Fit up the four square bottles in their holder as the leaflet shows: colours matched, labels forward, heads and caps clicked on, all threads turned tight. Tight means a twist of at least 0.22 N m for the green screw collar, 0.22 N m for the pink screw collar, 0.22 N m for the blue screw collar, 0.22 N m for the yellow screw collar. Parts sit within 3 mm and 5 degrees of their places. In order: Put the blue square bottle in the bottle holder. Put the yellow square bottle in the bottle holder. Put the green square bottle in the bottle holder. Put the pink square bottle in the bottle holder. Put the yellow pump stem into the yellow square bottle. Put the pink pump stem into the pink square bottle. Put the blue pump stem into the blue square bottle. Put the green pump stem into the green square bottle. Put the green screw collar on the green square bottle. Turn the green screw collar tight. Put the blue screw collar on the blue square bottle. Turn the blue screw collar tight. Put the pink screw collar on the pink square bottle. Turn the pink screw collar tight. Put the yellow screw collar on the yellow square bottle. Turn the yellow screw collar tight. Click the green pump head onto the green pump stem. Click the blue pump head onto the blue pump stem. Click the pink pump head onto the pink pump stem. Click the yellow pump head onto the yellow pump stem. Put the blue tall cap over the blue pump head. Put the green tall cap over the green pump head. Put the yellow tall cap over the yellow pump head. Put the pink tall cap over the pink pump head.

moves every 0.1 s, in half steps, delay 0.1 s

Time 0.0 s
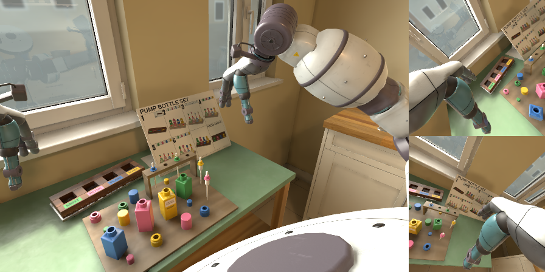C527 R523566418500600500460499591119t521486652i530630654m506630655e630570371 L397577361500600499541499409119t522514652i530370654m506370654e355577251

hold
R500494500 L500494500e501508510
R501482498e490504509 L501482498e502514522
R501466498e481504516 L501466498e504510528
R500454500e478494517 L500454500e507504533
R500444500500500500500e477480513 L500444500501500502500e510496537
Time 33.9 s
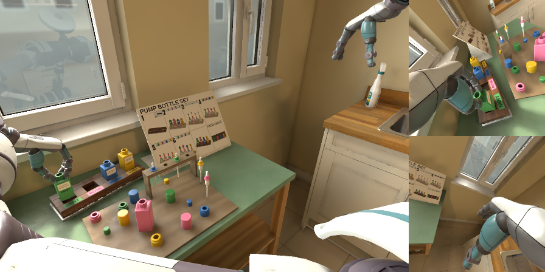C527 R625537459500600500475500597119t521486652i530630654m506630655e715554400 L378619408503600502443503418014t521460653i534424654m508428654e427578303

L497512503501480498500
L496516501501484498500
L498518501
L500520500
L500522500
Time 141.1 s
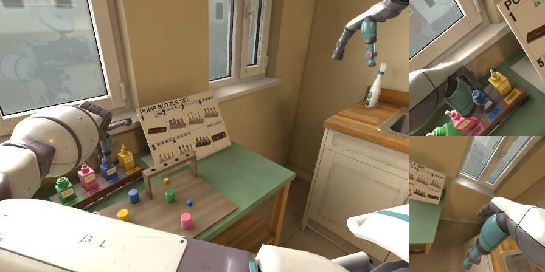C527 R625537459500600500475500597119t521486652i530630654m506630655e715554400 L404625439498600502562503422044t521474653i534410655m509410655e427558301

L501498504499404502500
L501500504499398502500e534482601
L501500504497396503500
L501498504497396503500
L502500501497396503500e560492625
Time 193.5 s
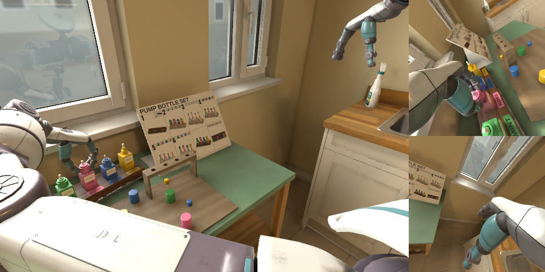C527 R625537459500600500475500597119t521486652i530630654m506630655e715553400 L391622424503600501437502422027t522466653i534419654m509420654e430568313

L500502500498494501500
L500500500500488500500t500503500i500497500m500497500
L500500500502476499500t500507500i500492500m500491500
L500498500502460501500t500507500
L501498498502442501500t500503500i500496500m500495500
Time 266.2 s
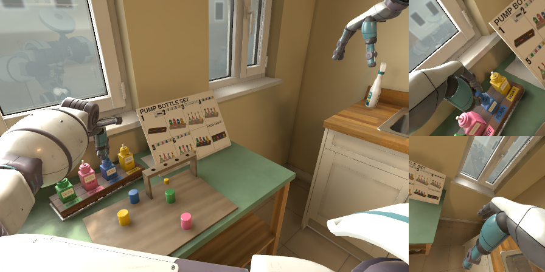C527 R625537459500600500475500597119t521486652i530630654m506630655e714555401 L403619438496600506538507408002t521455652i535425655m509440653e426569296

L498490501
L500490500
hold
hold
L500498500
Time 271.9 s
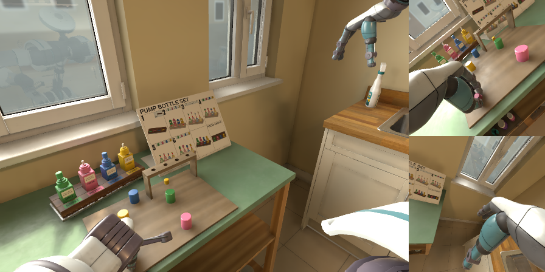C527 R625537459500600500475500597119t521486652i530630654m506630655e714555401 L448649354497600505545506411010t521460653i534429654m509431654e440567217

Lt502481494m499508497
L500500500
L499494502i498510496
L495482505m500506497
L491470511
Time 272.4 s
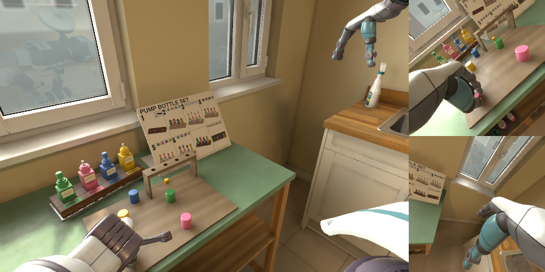C527 R625537459500600500475500597119t521486652i530630654m506630655e714555401 L448648354497600505545506411007t521458653i534429654m508432654e440567217

L477460529
L460454551
L445452569e473508551
L437452578e471512566
L432450585e469512575
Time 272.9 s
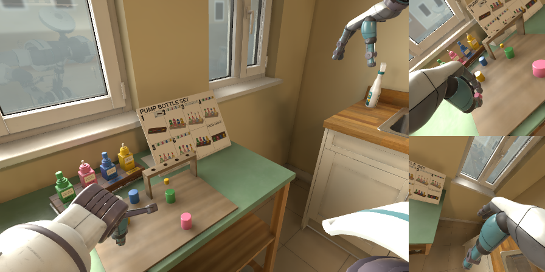C527 R625537459500600500475500597119t521486652i530630654m506630655e714554401 L438637365497600505545506411007t521458653i535429654m509432654e436567224

L429448586501498502500
L429448588
L429450588
L428452591
L428452591
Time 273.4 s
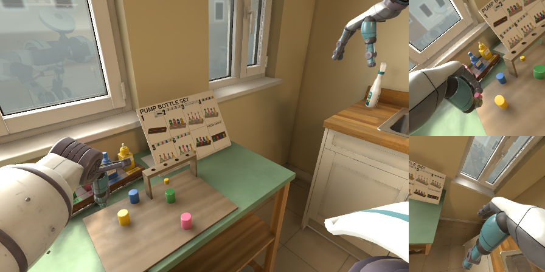C527 R625537459500600500475500597119t521486652i530630654m506630655e714555401 L420624388497600504546505411007t521458653i535429654m509432654e428569244

L427452589501498502500
L429452588
L431454588
L432458583e494492591
L438466575e499490579
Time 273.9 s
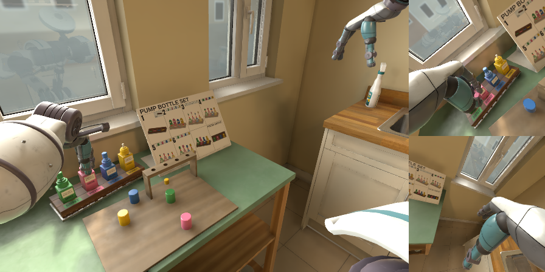C527 R625537459500600500475500597119t521486652i530630654m506630655e714555401 L401612411497600504546505411007t521458653i535429654m509432654e424568269

L447476563e502490566
L464496543
L478510525t501483494i497511496
L490514509
hold
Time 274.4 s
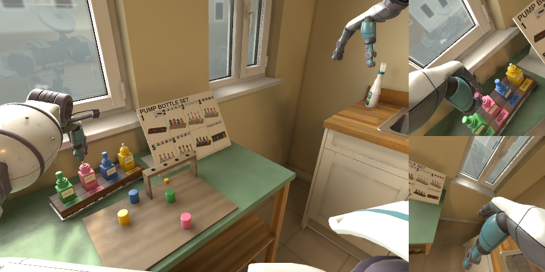C527 R625537459500600500475500597119t521486652i530630654m506630655e714555401 L391610424497600504546505412007t521458653i534429654m509432654e424567285

hold
hold
L500500500
hold
L498502501
L498504501
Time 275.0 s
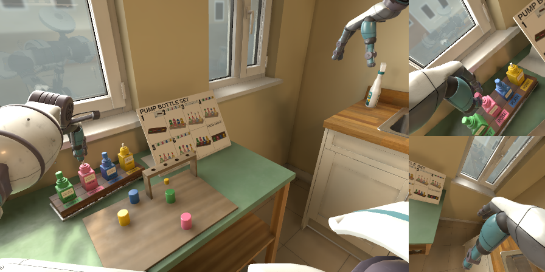C527 R625537459500600500475500597119t521486652i530630654m506630655e714555401 L391610424496600504546506412007t521458653i534429654m509432654e424567285

L498508501499500498500t501483495m500505498
L500512500
L500514500
L500514500
L500514500
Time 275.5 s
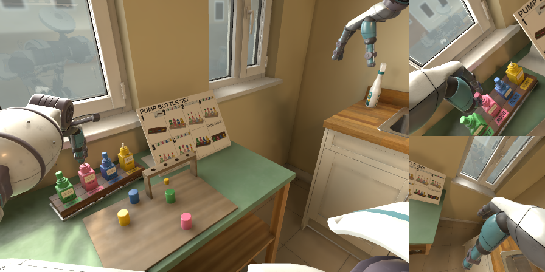C527 R625537459500600500475500597119t521486652i530630654m506630655e714555401 L391612424497600504547505412007t521458653i534429654m509432654e424568285

L500516500
L498520501
L498524501
L500524500
hold
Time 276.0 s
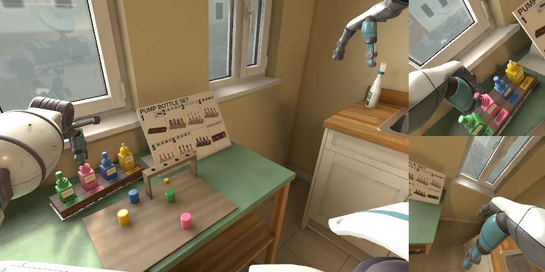C527 R625537459500600500475500597119t521486652i530630654m506630655e714555401 L391614423497600505547506412007t521458653i534429654m509432654e424568285

L498508501
L498500501
L498494501
L500488500
L500486500
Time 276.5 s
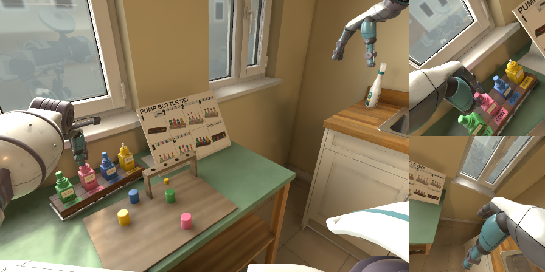C527 R625537459500600500475500597119t521486652i530630654m506630655e714555401 L390614424497600504547505412007t521458653i534429654m509432654e424568285

hold
hold
hold
hold
L500508500t501491498i498506498m500503499
L500514500500502500500t500501500i500501500m500501500
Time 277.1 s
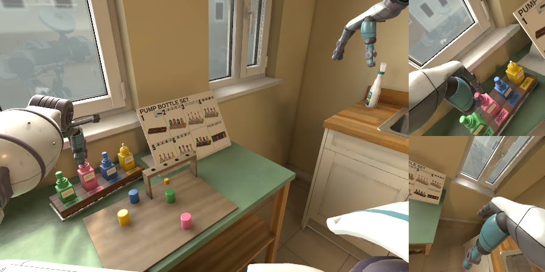C527 R625537459500600500475500597119t521486652i530630654m506630655e714555401 L390613424497600504547505412007t521458653i534429654m509432654e424568285

Li500499500m500499500
L500504500500502500500
L500502500t500500499i500499500m500498500
L500500500t500501500i500499500m500498500
L500496500t500505500i500495500m500494500
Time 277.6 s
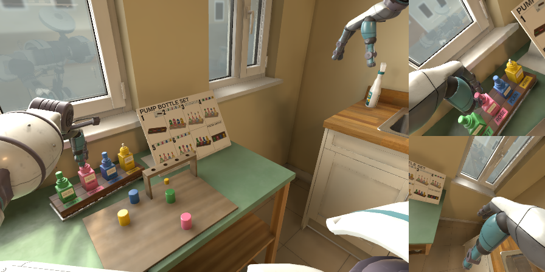C527 R625537459500600500475500597119t521486652i530630654m506630655e714555401 L391615424497600504545505411011t521460653i535427655m509430654e424568285

L500488500t500509500i500490499m500486500
L502470499500498500500t500509500i499489500m500486500
L506456500500492500500t500505500i499493500m500491500
L530460510499478502500t501501500m500498500e501484512
L557476519496462507500e503484534
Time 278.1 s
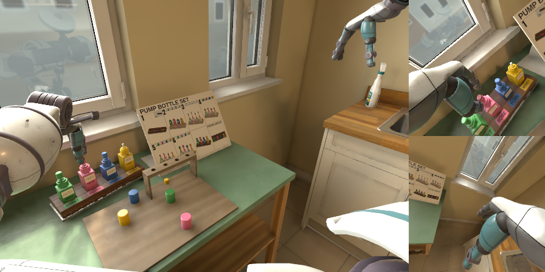C527 R625537459500600500475500597119t521486652i530630654m506630655e714555401 L391609424497600504547505412034t521469653i534416654m509415654e424568285

L578496528493450512500e506486552
L586512532492442515500
L588524534491440513500
L588532534489440511500
L586536532487440512500
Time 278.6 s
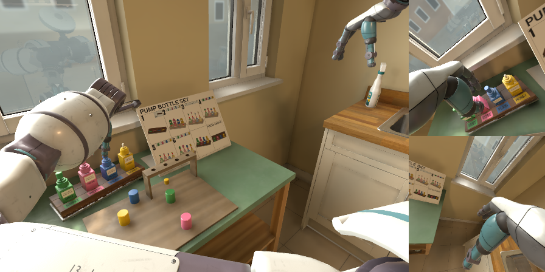C527 R625537459500600500475500597119t521486652i530630654m506630655e714555401 L409608430488599497580507440033t522469653i534415654m509416654e426565300

L588536534486440510500e546500635
L586534534486440508500e557498638
L586536534483442507500e565504636
Re501498498 L584540533483444505500e574490631
L581546529482446503500e583460626
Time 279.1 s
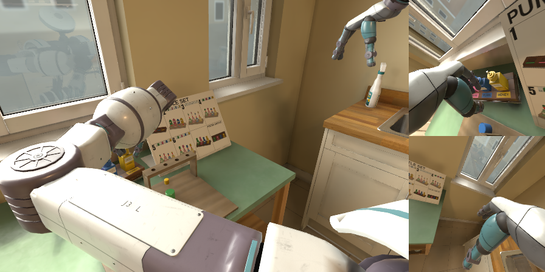C527 R625537459500600500475500597119t521486652i530630654m506630655e714554401 L430617437487597480599510488033t522469653i534415654m509416654e438565332

L578542532484446502500e596430621
L576556527484446502500e608440619
L563558524488452501500e595476596
L547562520492464500500e576504572
L525562510496480499500e543524542
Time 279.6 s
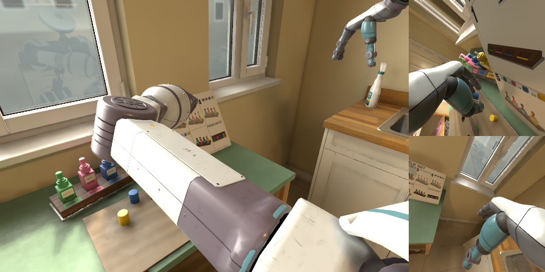C527 R625537459500600500475500597119t521486652i530630654m506630655e715554401 L450630444499593464594514533033t522469653i534415654m509416654e461555362

L510546506498492499500e523522523
L502526499
L502510499
hold
hold
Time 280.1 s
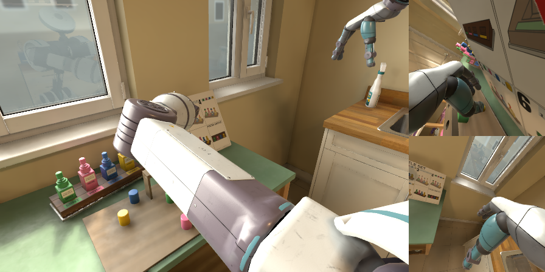C527 R624537459500600500475500597119t521486652i530630654m506630655e714554401 L454640445503592461590514541033t522469653i534415654m509416654e467559368

hold
hold
L504508493501500502500
L512516484e494492493
L515522479e496482493
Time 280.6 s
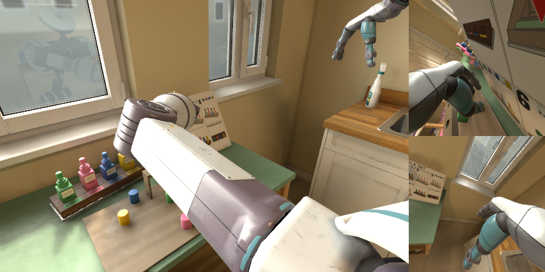C527 R625537459500600500475500597119t521486652i530630654m506630655e715554401 L454640445503592462590514541033t522469653i534415654m509416654e467559368

L515520479
L515522479
L516522481
L514520482
L512518484
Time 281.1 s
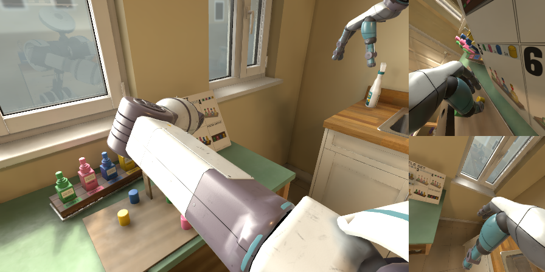C527 R625537459500600500475500597119t521486652i530630654m506630655e715554401 L458646439502592462590515541033t522469653i534415654m509416654e465558366

L509512489
hold
Lt500501501
hold
L500504500500500500500t500501501i500501500m500501500
Lt500497500i500504500m500504500
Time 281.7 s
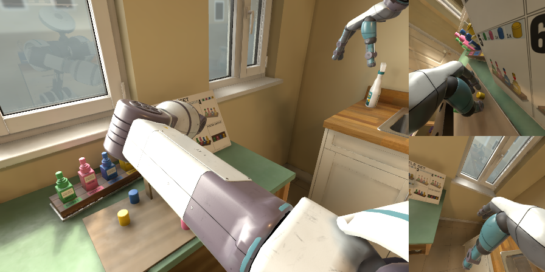C527 R625537459500600500475500597119t521486652i530630654m506630655e715554401 L460648437502593462590514541031t521467653i534415654m509416654e463559365

Lt500496500i500504500
Lt500496500i500504500m500504500
Lt500496500i500504500m500504500
L498504499t501496500i500504500m500504500
Lt501496500i500505500m500504500
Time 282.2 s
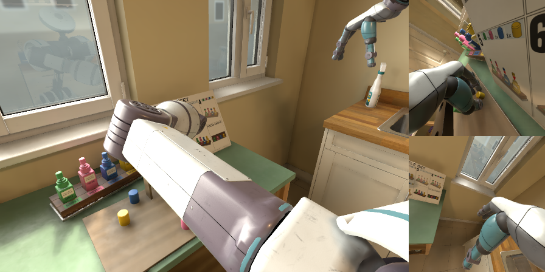C527 R625537459500600500475500597119t521486652i530630654m506630655e715554401 L460648437502593462590514541021t520463653i534421654m509422654e463559365

Lt501496500i500505500m500504500
Lt501496500i500505500m500504500
Lt501500500i500499500m500504500
Li500499500m500504500
Lm500504500
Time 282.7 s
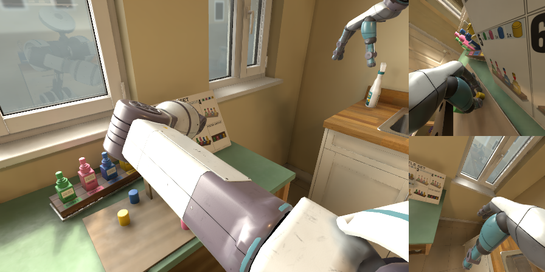C527 R625537459500600500475500597119t521486652i530630654m506630655e715554401 L460648437502593462590514541013t521460653i534425655m509428654e463559365

Lm500505500
Lm500505500
Li500501500m500502500
Lt501495499i499504499m500500499
Lt502490497i499506498m500502498
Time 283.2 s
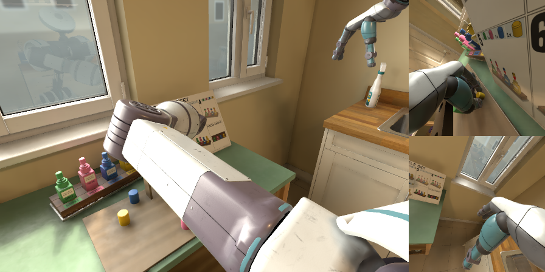C527 R625537459500600500475500597119t521486652i530630654m506630655e715554401 L460648437502593462590514541011t521460653i534425655m509434654e463559365

Lt502487497i499507498m500503498
Lt502491498i499506498m500502499
Lt502494499
L499502502t502493498
L501498518t502497499i499505499m500499501
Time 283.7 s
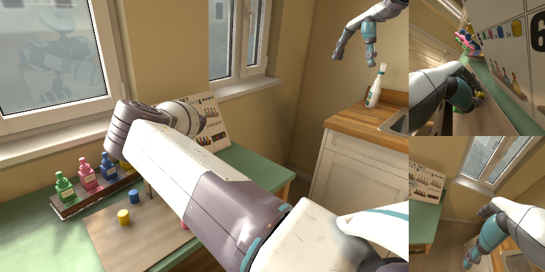C527 R625537459500600500475500597119t521486652i530630654m506630655e715554401 L460648437502593462590515541006t520457653i534425655m509436652e463559365

L504494536m500498501
L507488548t502498500i500504499
L505482546t502496499e540498530
L504464530t502496499e526482518
L501444512e507472502
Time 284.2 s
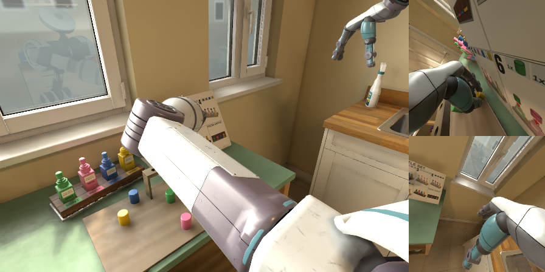C527 R625537460500600500475500597119t521486652i530630654m506630655e715554401 L461646447503592462590515541008t520458653i534425655m509434653e470560371

L500434500e495462491
L498434499e495462489
L499438498e500458494
L501436502e509448495
L502436501e511446495
